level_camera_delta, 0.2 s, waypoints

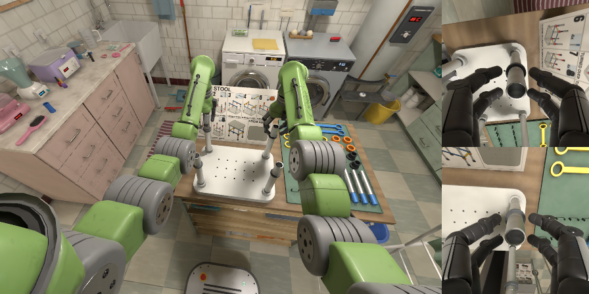R 233 570 537, 0 100 0, 100 0 -5, 38, tips 19 -27 147, 18 27 147, -18 26 147, -18 -27 146. L -64 570 578, 0 100 1, 28 -1 96, 37, tips 18 26 146, 18 -27 146, -18 -27 146, -18 27 146. Base. Head 8 52. Camera 806, 0 79 61, 100 0 0

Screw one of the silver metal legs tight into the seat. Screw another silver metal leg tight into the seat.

R499459500500500500497t500502500i500497499m500497499r500502500 L499459500499492500497t500498500i500503499m500503499r500497500 B500500500
